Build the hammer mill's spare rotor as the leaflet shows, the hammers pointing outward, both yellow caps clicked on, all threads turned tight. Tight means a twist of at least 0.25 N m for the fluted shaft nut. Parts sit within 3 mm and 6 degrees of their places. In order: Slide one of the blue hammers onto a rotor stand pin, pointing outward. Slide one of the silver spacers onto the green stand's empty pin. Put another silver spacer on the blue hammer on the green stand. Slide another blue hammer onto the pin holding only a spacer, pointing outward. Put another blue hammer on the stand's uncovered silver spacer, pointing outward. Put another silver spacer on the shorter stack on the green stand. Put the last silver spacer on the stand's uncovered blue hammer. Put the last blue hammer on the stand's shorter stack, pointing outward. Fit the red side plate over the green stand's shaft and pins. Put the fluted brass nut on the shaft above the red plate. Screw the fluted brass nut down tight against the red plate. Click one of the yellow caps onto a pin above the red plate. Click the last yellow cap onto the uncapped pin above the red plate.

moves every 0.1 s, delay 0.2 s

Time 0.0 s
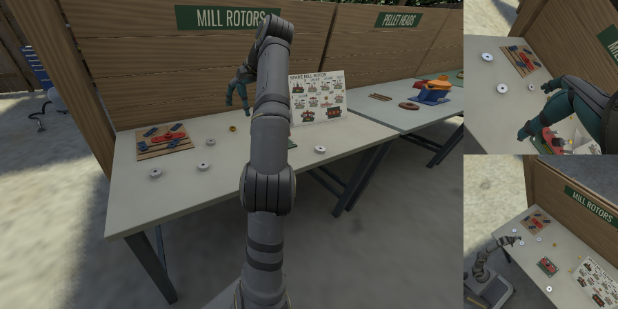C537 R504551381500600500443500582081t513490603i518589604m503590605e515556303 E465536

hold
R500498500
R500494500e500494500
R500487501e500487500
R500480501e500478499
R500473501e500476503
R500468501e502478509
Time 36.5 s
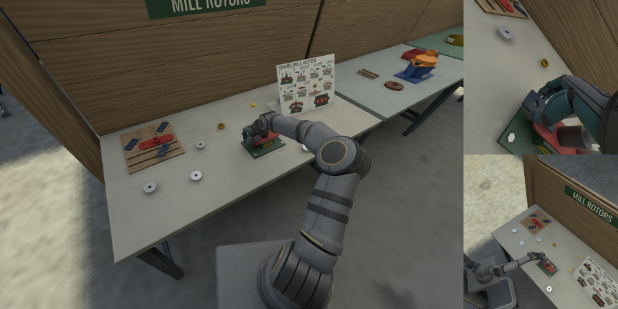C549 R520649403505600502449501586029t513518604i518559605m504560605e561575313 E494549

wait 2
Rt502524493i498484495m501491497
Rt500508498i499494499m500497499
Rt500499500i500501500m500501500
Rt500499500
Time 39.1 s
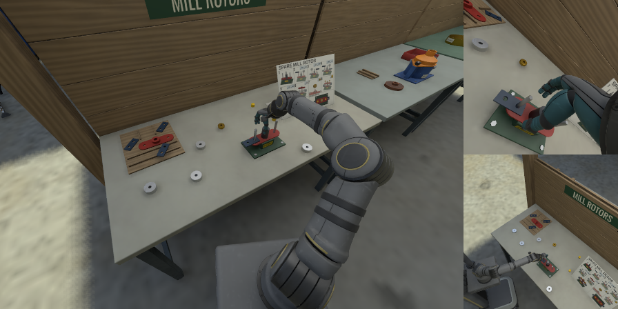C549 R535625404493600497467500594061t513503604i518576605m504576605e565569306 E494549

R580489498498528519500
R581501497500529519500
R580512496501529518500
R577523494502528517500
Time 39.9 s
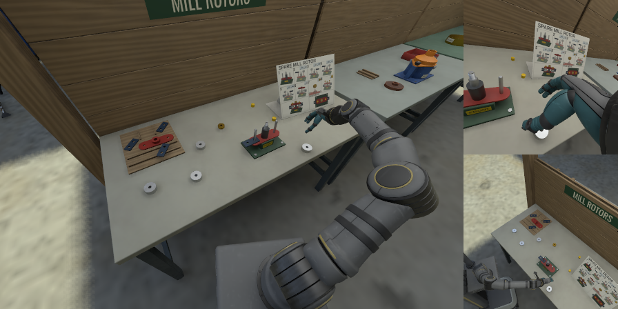C549 R586625402455588514530500595061t513503604i518576605m504576605e582575295 E494549

R537555496504515508500e521535494
R522548498503510505500
R510537501502506503500
R503523502
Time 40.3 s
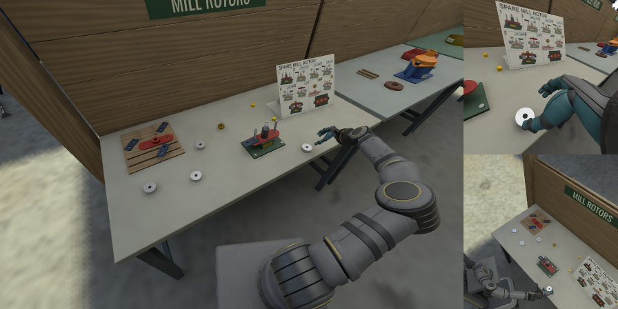C549 R602643401449581529549500587061t513503604i518576605m504576605e591586292 E494549

R500512502
R499504501
hold
hold
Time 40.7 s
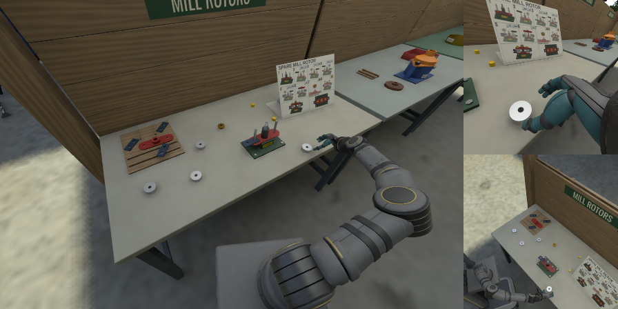C549 R603651401448580532552500585061t513503604i518576605m504576605e593592292 E494549

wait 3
R499500501
hold
hold
R499500500
hold
hold
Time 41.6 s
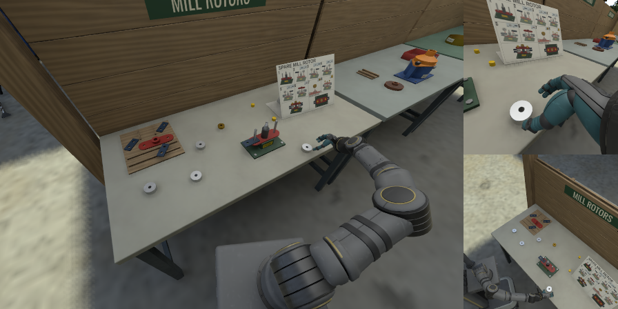C549 R603651402448580532552500585061t513503604i518576605m504576605e593592292 E494549

hold
R498502502
R495505503
R491511506
R488515507
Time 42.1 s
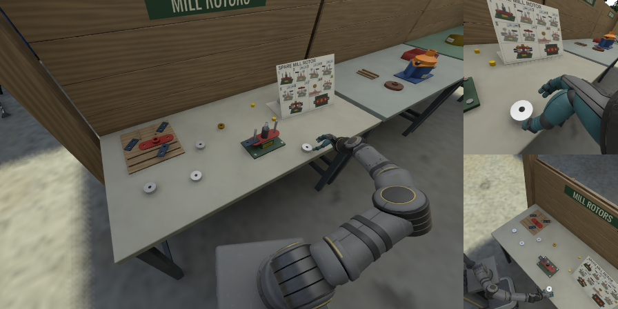C549 R603652402448580531552500585061t513503604i518576605m504576605e593592292 E494549

R488517508
R489517507
R490515507
R490514506
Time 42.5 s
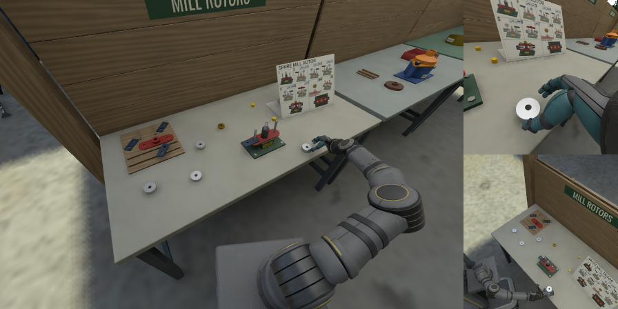C549 R599657404448580532552500585061t513503604i518576605m504576605e592593294 E494549

R493510505
R495507503
hold
hold
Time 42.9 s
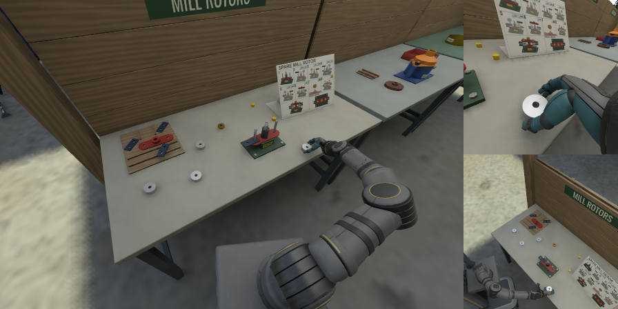C549 R596661406448580531552500585061t513503604i518576605m504576605e591596297 E494549

R499500500
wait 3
Rt500506500i500496500m500495500
hold
Ri500496500
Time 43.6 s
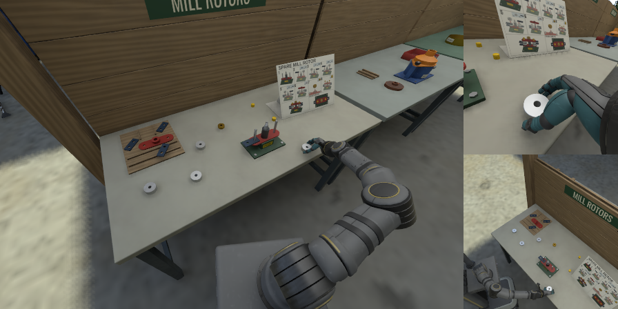C549 R596662406448580532552500585061t513503604i518576605m504576605e591596297 E494549

Rt500505500i500496500m500495500
Rt500505500i500496500m500495500
Ri500496500m500495500
Rt500499500i500495500m499500500
